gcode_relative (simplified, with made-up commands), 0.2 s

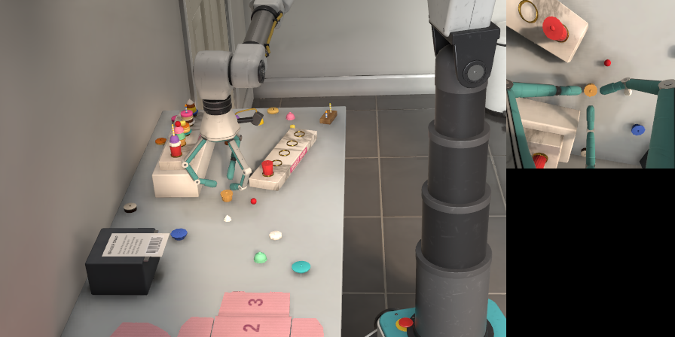R 473 -141 17, 0 0 -100, 50 87 0, 37, tips 0 -25 168, 22 12 168, -22 12 167. Base. Camera 589 1445 964, -10 -87 -49, -99 15 -8

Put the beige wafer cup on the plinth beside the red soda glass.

G91 G1 X0.0 Y0.3 Z-15.2 A0.0 B0.0 C0.0 S36.6
